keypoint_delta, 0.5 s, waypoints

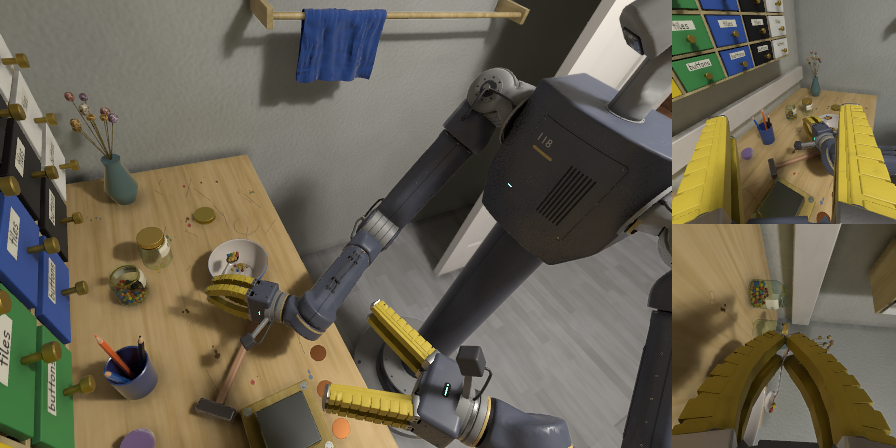R -175 713 423, -96 12 26, -10 -99 9, 0. L 87 453 195, -87 7 48, 48 4 87, 110. Camera 824, 11 73 68, 99 -15 0

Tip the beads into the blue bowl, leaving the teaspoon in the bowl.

R514477519507534492506538507 L500500500
